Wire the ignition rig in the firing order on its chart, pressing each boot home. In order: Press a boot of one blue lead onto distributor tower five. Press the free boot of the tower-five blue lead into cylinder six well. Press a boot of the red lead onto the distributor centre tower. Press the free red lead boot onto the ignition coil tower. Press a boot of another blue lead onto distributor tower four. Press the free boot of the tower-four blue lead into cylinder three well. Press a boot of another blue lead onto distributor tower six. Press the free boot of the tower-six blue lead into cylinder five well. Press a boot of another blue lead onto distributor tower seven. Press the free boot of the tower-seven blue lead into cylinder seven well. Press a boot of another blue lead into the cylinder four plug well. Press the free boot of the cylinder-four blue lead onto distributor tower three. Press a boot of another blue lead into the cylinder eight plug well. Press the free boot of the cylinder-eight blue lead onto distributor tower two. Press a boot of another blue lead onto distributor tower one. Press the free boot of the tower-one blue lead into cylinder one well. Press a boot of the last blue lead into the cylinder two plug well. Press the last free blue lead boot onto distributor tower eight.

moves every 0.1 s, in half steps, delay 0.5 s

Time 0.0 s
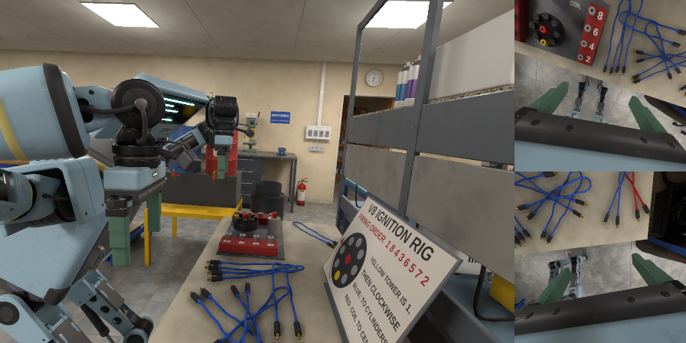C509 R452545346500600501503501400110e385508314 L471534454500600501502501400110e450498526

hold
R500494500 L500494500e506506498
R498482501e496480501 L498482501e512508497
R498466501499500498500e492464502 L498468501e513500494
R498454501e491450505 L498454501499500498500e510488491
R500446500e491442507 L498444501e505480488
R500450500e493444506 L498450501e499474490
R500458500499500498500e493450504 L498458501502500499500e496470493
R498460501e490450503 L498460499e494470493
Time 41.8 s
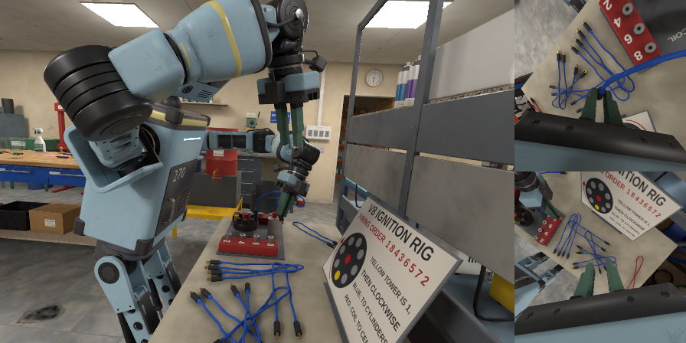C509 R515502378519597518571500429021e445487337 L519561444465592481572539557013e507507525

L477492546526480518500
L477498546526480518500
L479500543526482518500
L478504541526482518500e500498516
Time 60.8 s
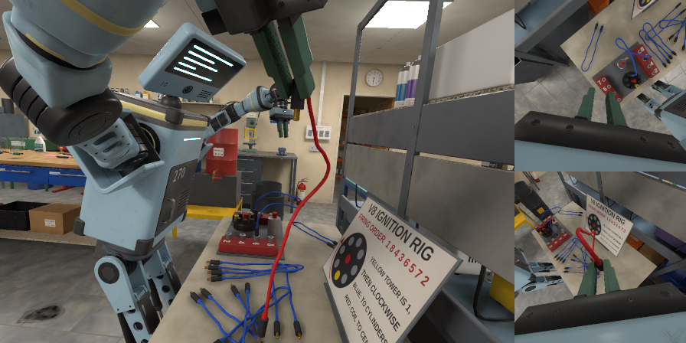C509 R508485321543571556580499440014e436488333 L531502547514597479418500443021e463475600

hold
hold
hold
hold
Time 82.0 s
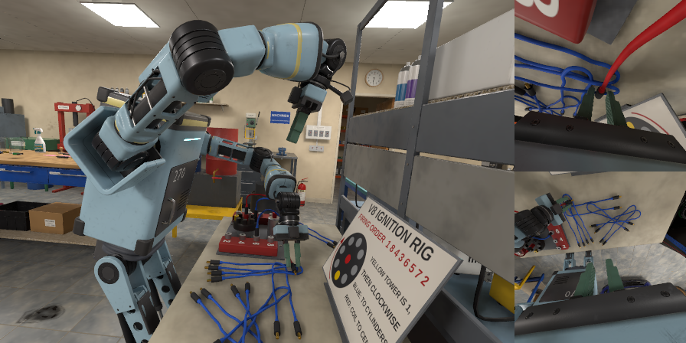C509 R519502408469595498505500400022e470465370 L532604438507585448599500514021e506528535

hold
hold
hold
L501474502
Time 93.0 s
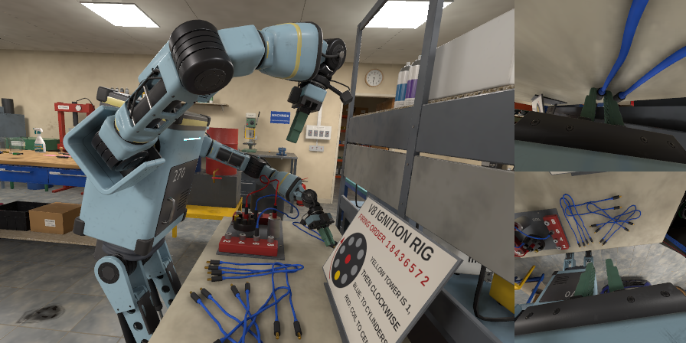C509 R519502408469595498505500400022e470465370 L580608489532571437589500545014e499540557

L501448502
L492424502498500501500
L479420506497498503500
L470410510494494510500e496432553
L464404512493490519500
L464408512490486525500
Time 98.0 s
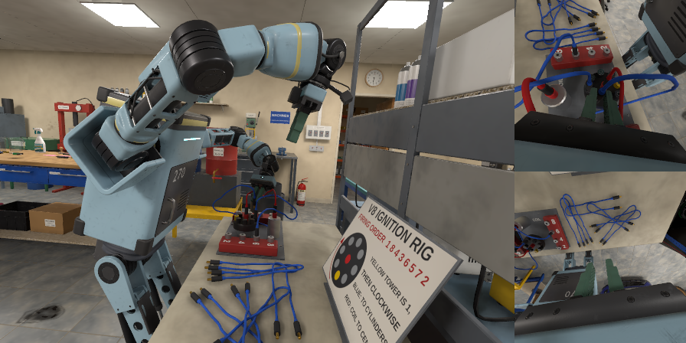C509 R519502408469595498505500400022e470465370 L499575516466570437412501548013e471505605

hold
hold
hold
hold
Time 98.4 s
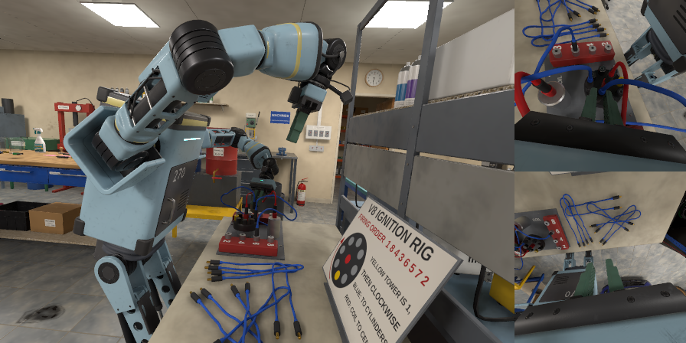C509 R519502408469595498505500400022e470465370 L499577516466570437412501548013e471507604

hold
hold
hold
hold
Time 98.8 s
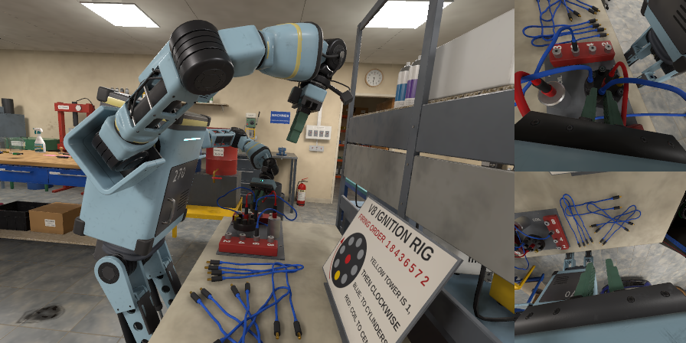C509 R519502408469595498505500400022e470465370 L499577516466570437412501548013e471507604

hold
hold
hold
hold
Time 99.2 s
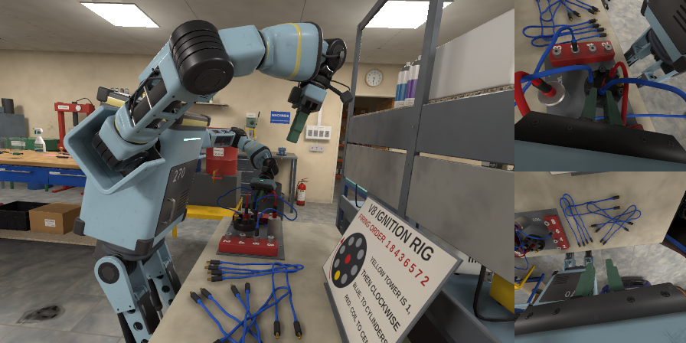C509 R519502408469595498505500400022e470465370 L499577516466570437412501548013e471507604

hold
hold
hold
hold
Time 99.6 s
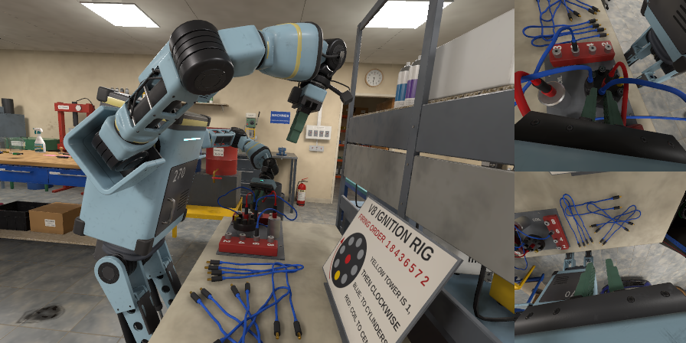C509 R519502408469595498505500400022e470465370 L499577516466570437412501548013e471507604

hold
hold
hold
hold
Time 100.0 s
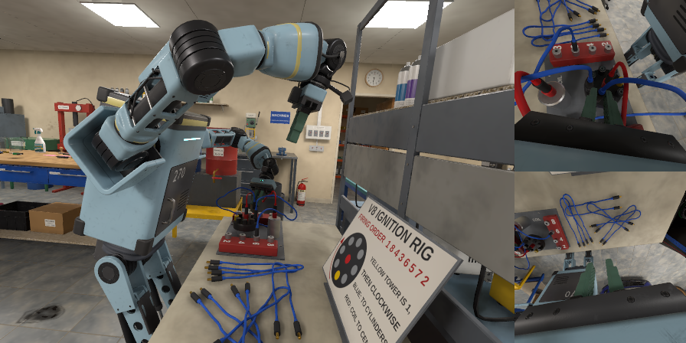C509 R519502408469595498505500400022e470465370 L499577516466570437412501548013e471507604

hold
hold
hold
hold
hold
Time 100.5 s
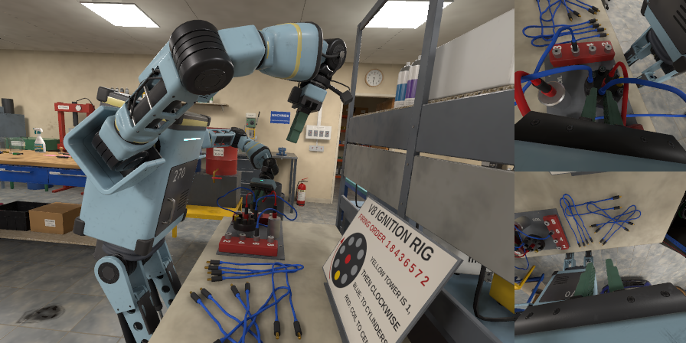C509 R519502408469595498505500400022e470465370 L499577516466570437412501548013e471507604

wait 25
L496506495
L493514491
L494518493
L498518499
L500520500
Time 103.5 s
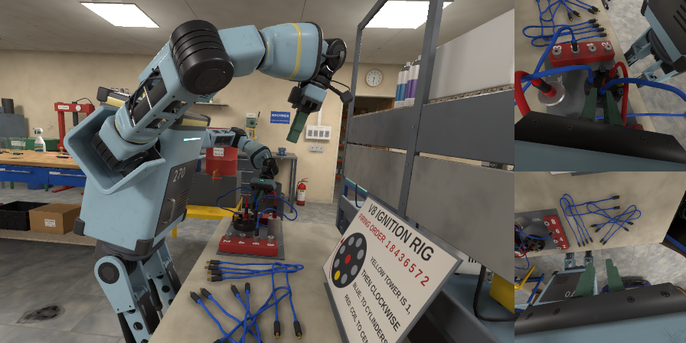C509 R519502408469595498505500400022e470465370 L499577516466570437412501548013e471507604

L500520500
L500524500502500501500
L500524500
L498522501
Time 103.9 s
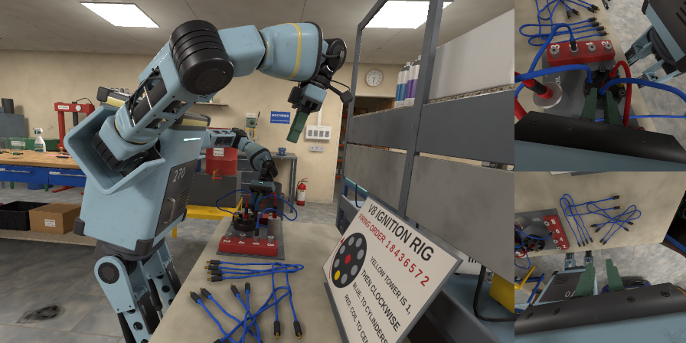C509 R519502408469595498505500400022e470465370 L498580515466570437412501548013e472508603

L498514501
L498506501
L498498501
L498496501
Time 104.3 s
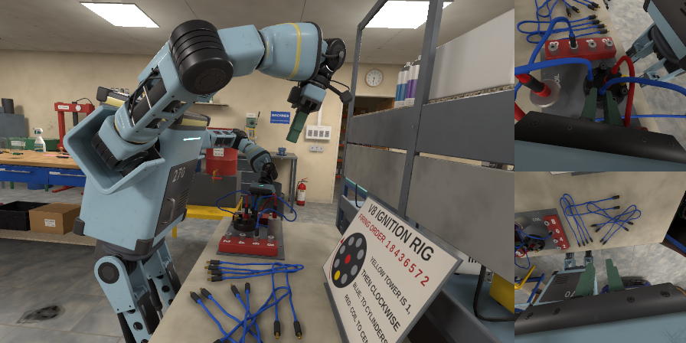C509 R519502408469595498505500400022e470465371 L499583515466569437412501548013e473509603

hold
hold
hold
hold
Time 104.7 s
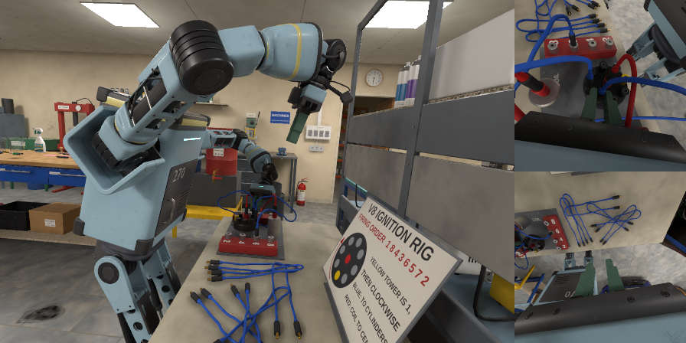C509 R519502408469595498505500400022e470465370 L499583515466570437412501548013e474509602

L498496501500500500510
L498496501500500500508
hold
hold
L503498503
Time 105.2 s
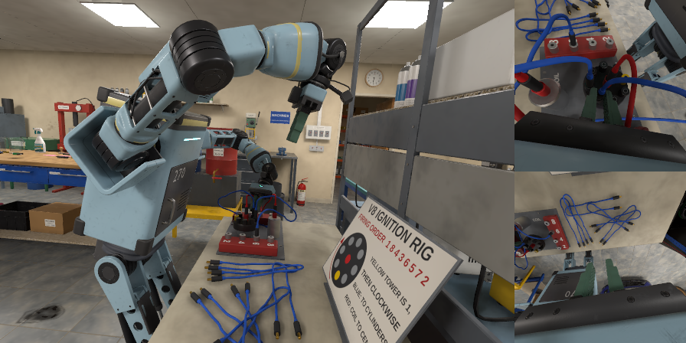C509 R519502408469595498505500400022e470465370 L499583515466570437412501548013e473509603

L511482516
L517464531
L521454540
L522452544
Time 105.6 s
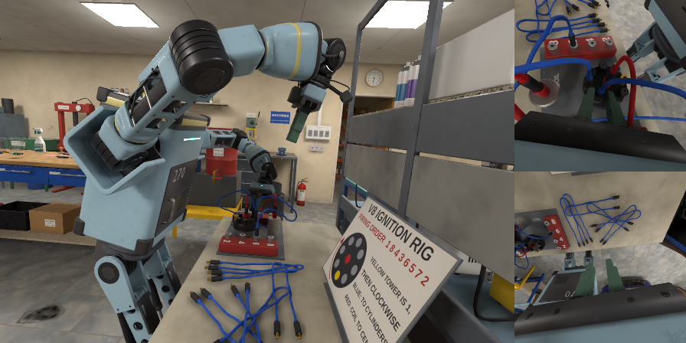C509 R519502408469595498505500400022e470465370 L498583515467570437412501548021e473509603

L522450542
L526446541
L530434541502496499500
L531422543506492498500
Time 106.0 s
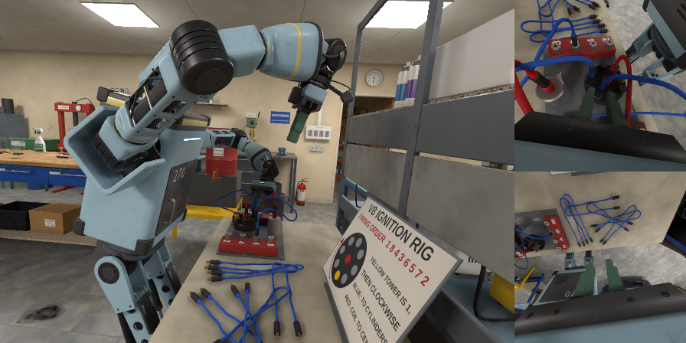C509 R519502408469595498505500400022e470465370 L500579518467570437412501548021e471508604

L533414543510488497500
L535412542512486497500
L537412544511484495500
L535412544511484495500
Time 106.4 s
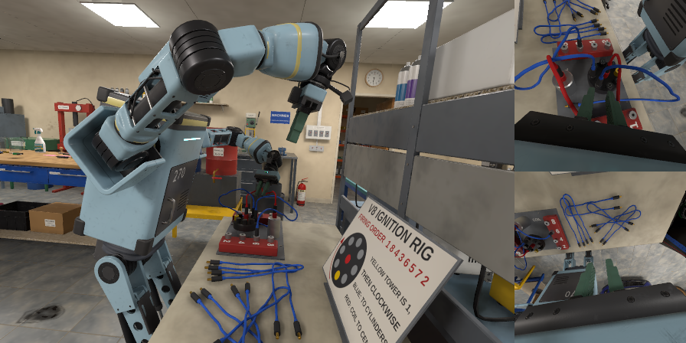C509 R519502408469595498505500400022e470465370 L506567528467570437412501548021e466505607

L535412542512484497500e497468497
L534416540512486499500
L528430534508490500500
L519450524504496499500
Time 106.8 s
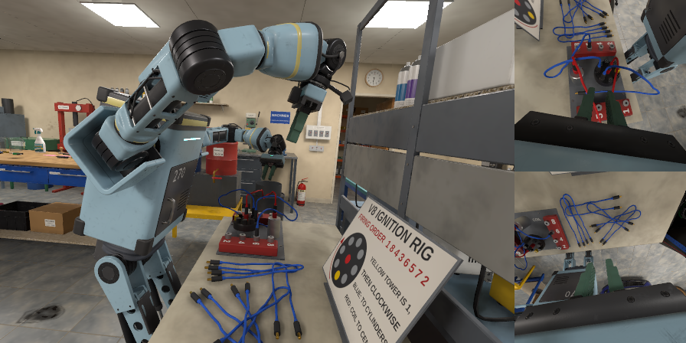C509 R519502408469595498505500400022e470465370 L513549538474575439408500540021e461501610

L510474512
L503492503
hold
hold
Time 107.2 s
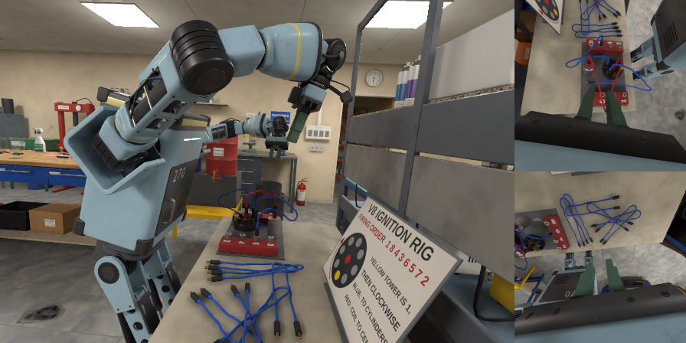C509 R519502408469595498505500400022e470465370 L521529547483581444404500528021e460495609

hold
B499500501
B496501509
B491501524
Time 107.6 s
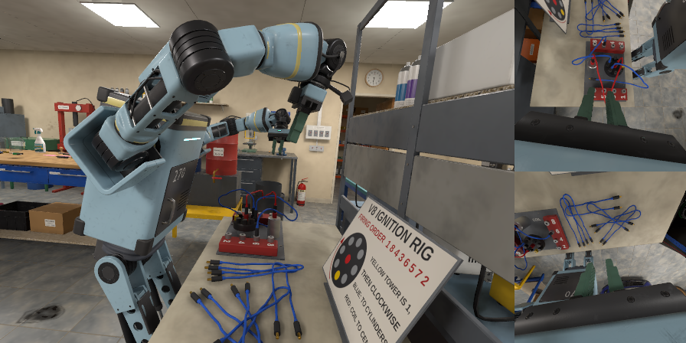C509 R519502408469595498505500400022e470465370 L524522551485582445404500527021e461493608

B485502541
B479503554
B476503562
B475503565
B476503563
B479503555
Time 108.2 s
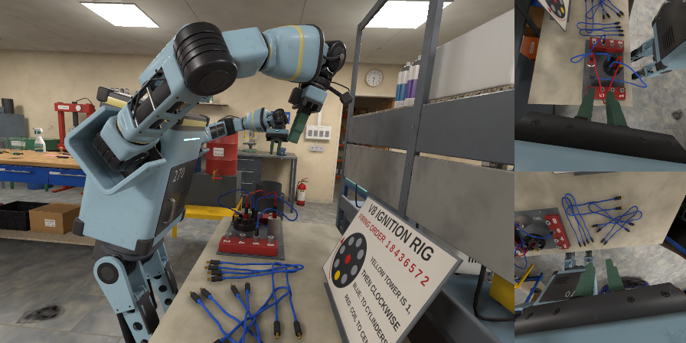C509 R520502411469595498509500400022e472465373 L520523555486582445403500524021e455493610

B484502542
B490501526
hold
hold
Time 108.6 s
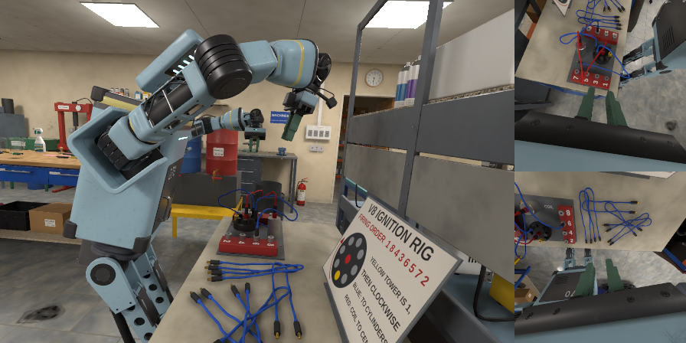C509 R518502434470595492527500404022e479465387 L492523575497582443400500505021e419493617

hold
hold
hold
hold
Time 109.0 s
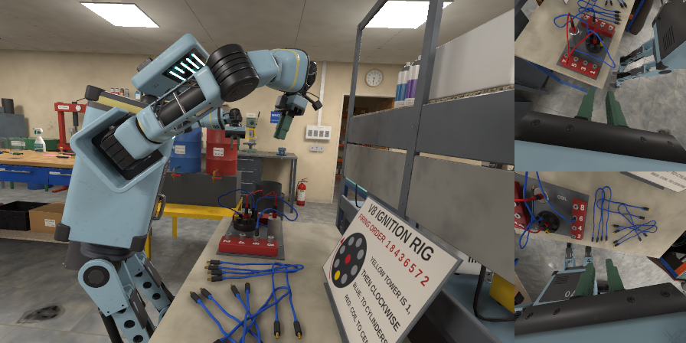C509 R515502451472595488539500408022e483465399 L470522587505582443400500492021e392493619

hold
hold
R480512518499496498500
R457522539499492498500
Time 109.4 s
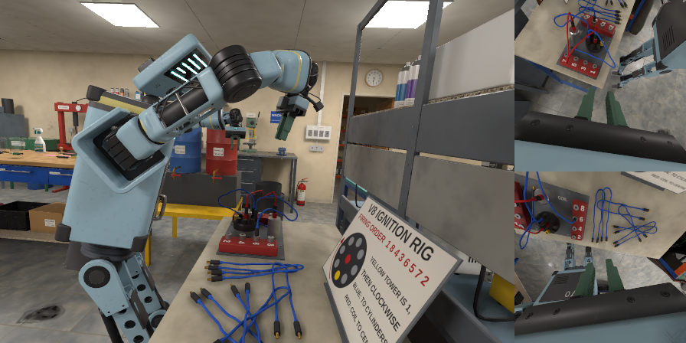C509 R516502450471595488539500408022e483465399 L472523586504582443400500492021e393493619

R442528553500482494500
R439534556499472490500
R445532550501466489500e494486516
R452526544503466489500e495486518
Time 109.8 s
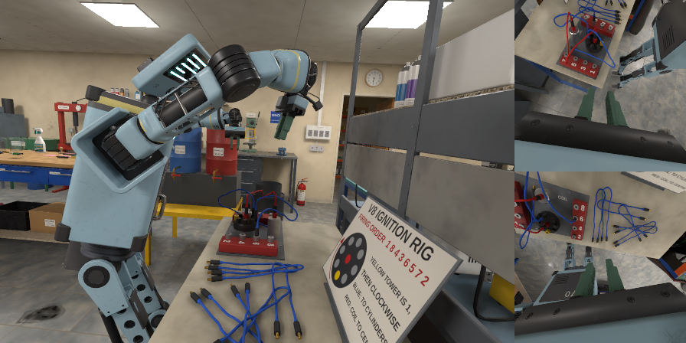C509 R516502450471595488539500408022e483465399 L471523586504582443400500492021e393493619

R455522541505466488500
R457526539508464490500
R457522539511466489500
R455524541514466490500
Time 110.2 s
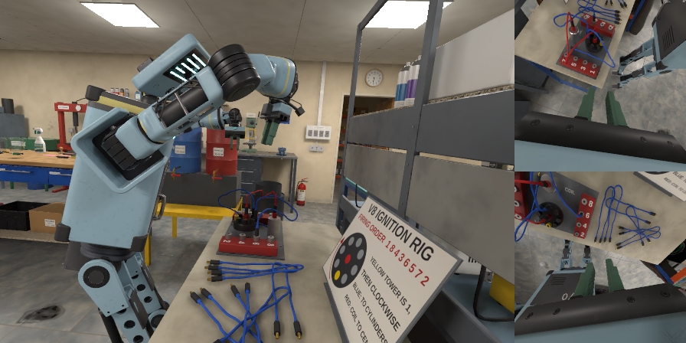C509 R504508460478596484552497414022e483464400 L471523586504582443400500492021e393493619

R455524541516468491500
R457524539519468495500e500500500
R458524536520468497500e504506499
R458524536520468497500e510514497
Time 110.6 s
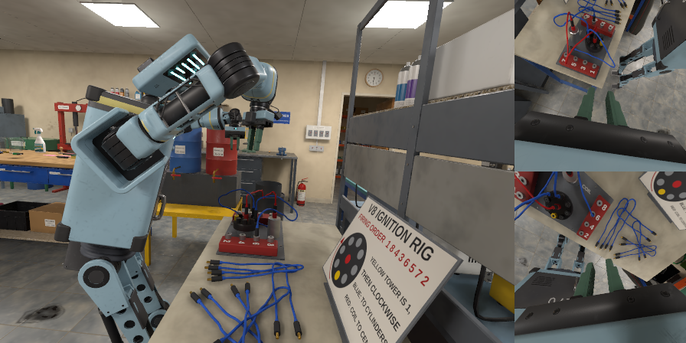C509 R494514470491598483572495431022e482463403 L471523586504582443400500492021e393493619

R460530534522470498500e513520494
R459530532523470500503e512520492
R460532530521470502500
R460534528521468502500
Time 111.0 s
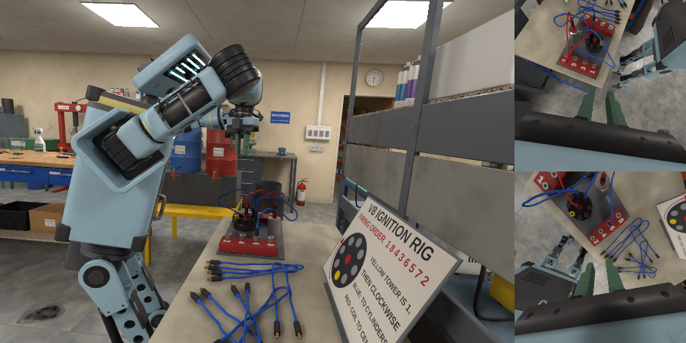C509 R484520478501600494587496451022e482463404 L471523586504582443400500492021e393493619

R457536526521468500500
R457542524521468500500
R459546526518468499500
R462552529517468495500
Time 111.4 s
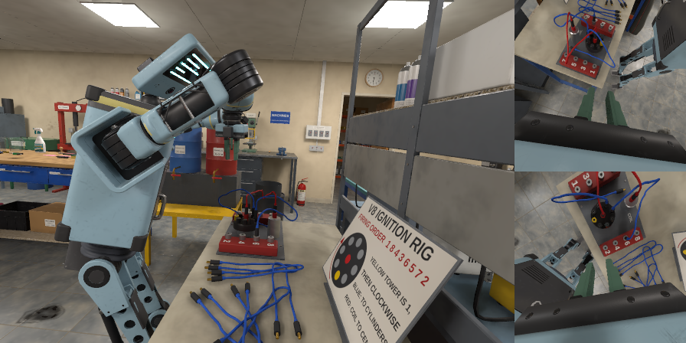C509 R474526486502599510596501473025e484466404 L471522586505582443400500492021e393493619

R472560535516468489500e516528529
R482564538515470486500e515526537
R495562541513474480500e512522544
R507560542511478474500
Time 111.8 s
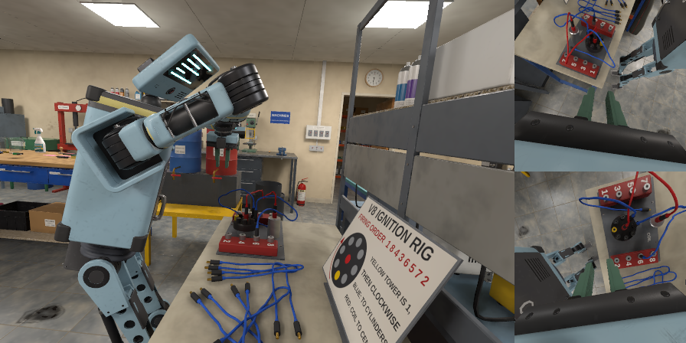C509 R464534492496597526600505498025e489474403 L471522586505582443400500492021e393493619

R515554537510482468500
R520548534511486466500
R521542531511488466500
R520538528511490464500
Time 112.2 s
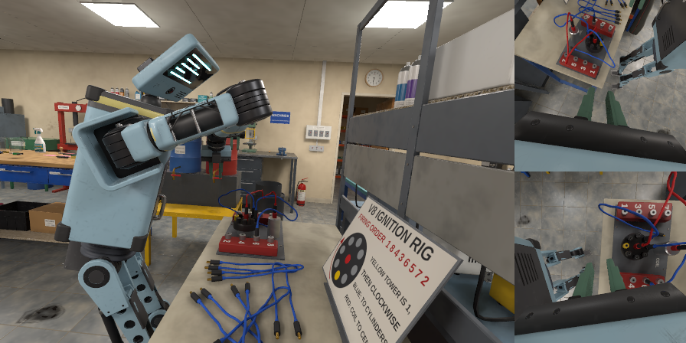C509 R458547499495593536597496523025e492480410 L471522586505582443400500492021e393493619

R518536526511492464500
R516534527513494465500
R515532525515494465500
R515530523515492465500
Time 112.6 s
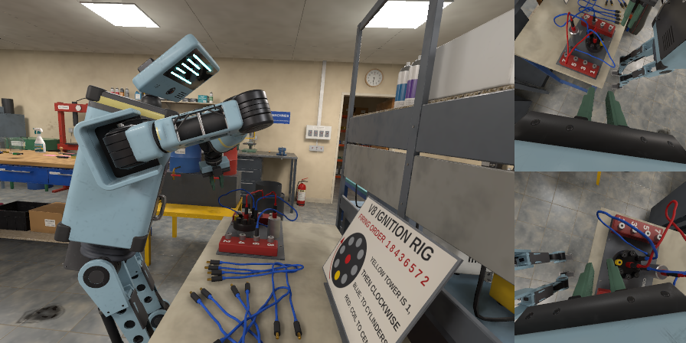C509 R460559507509589545589473536025e494485421 L471522586505582443400500492021e393493619

R517532524515492465500
R518536526516492467500
R519544532518492468500
R521550538516492469500e492560538
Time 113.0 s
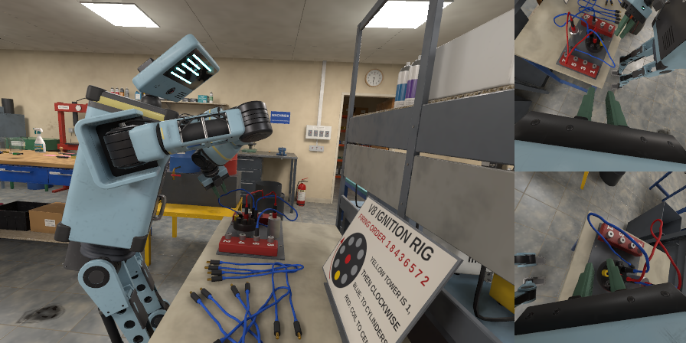C509 R464567514528580554576448539025e495491431 L471523586504582443400500492021e393493619

R520548536513494478500e488550532
R517540531507496488500e491538521
R511526518503498495500e497522511
hold
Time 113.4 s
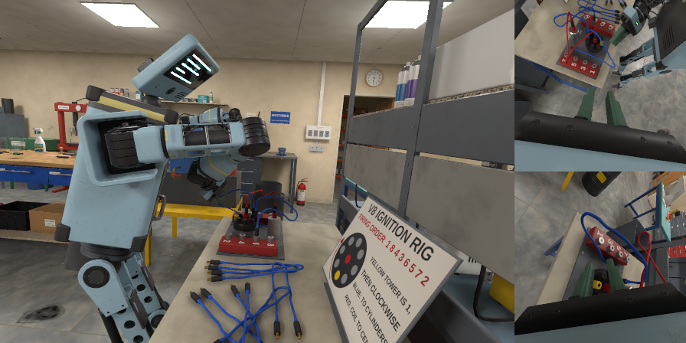C509 R467575519542564565557426535025e495502439 L471523586504582443400500492021e393493619

hold
hold
R508510512
R517520524
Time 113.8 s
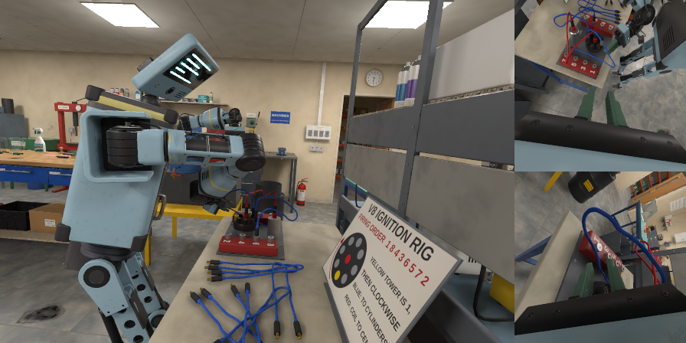C509 R471585527548549572542414530025e493514446 L471523586505582443400500492021e393493619

R520522528
R518520528
R515516525
R514512519
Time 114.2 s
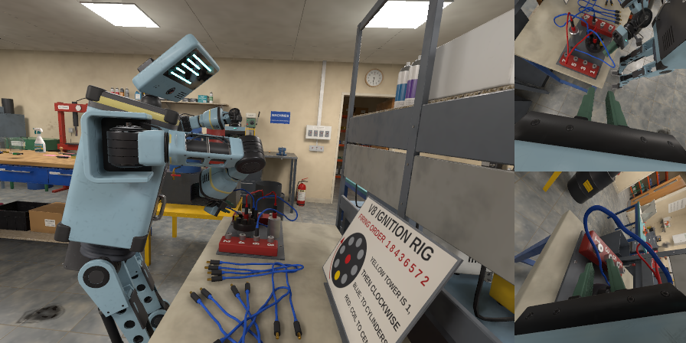C509 R472586528548549573542414530025e492515446 L471522586505582443400500492021e393493619

R507508510
hold
hold
R500500500500500500476
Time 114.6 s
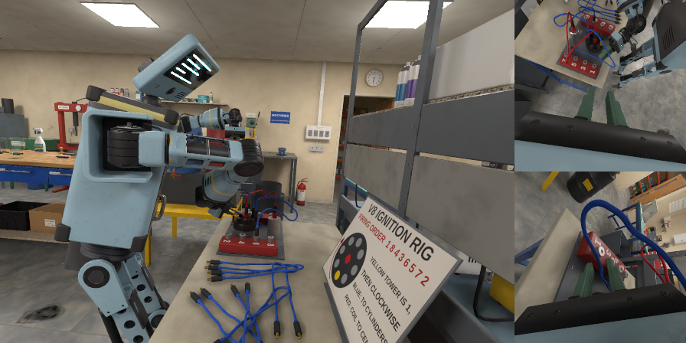C509 R475591534548549573542414530025e491518448 L471523586504582443400500492021e393493619

hold
hold
hold
hold
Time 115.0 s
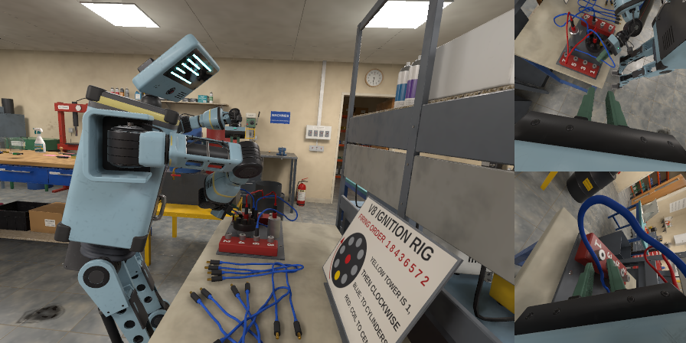C509 R477593536548549573542414530025e491519449 L471523586504582443400500492021e393493619

hold
R482482501503498503500e500486500
R466464503505494509500e501478498
R466462505508492514500e507480488
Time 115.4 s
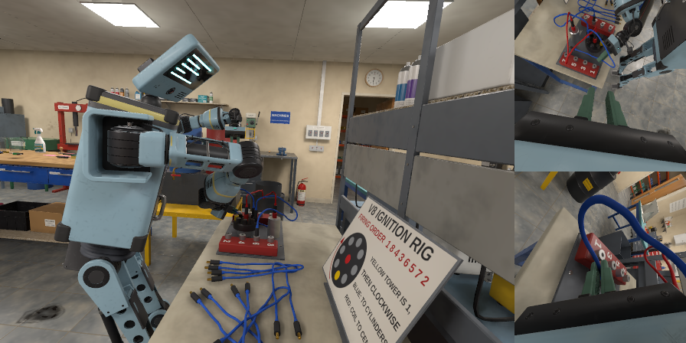C509 R477593536548549573542414530005e491519449 L471523586504582443400500492021e393493619

R472470504511492516500
R476470503511490518500
R478468504511490518500
R480468503511490518500
R480470503511490518500
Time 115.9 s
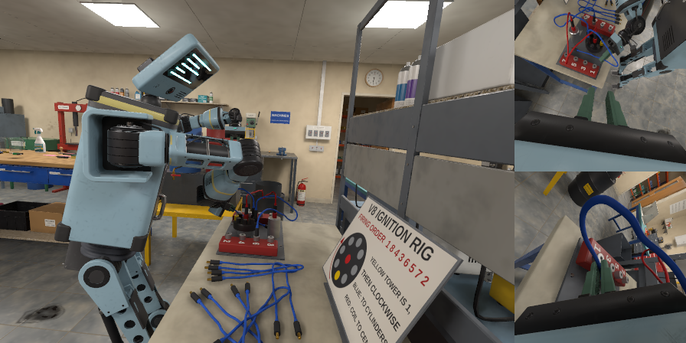C509 R473588537545549575544415529005e491517449 L471522586505582443400500492021e393493619

R483468505511490518500
R485468504509490516500e507488473
R488466503509490516500e507488473
R488466503511490516500e507494471
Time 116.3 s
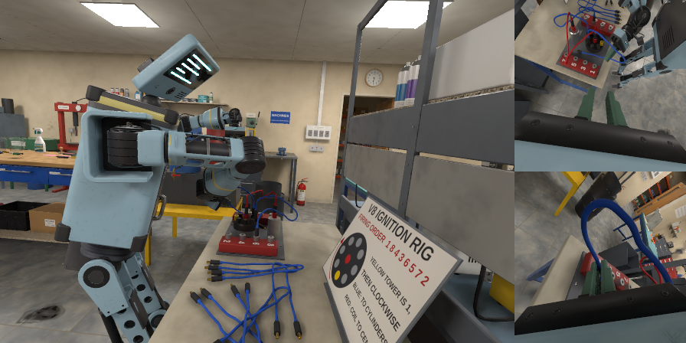C509 R468582537534548581553419525005e493515444 L471523586505582443400500492021e393493619

R490468503511490516500e507500471
R493466504511490516500e506500469
R493468504511490518500
R493466504511490518500
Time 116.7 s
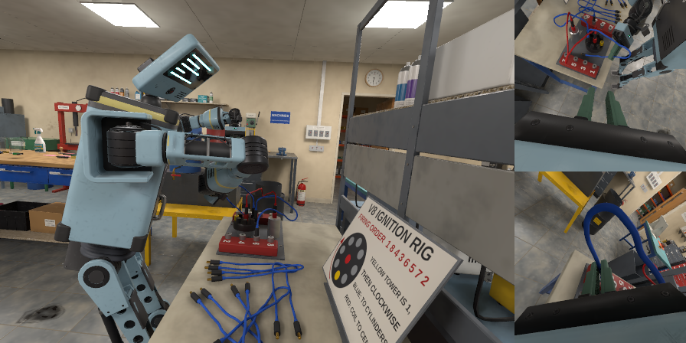C509 R464575538521545587562425524005e495514437 L471523586504582443400500492021e393493619

R495466504511490516500
R493464504509490516500
R493466504509492516500
R493466504511492516500
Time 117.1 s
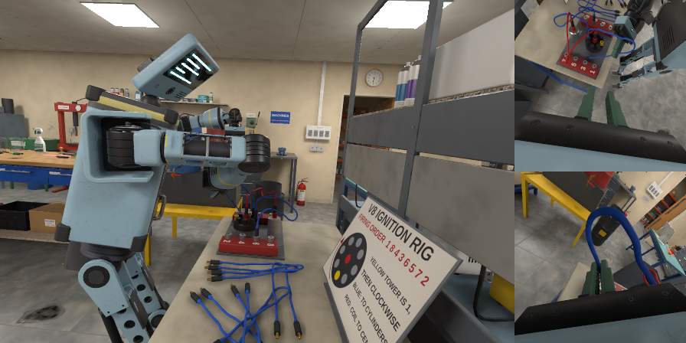C509 R461567539509541591569432523005e497513431 L471523586504582443400500492021e393493619

R495466504511490516500
R495466504511490516500
R493464504511490518500
R493460504511490516500
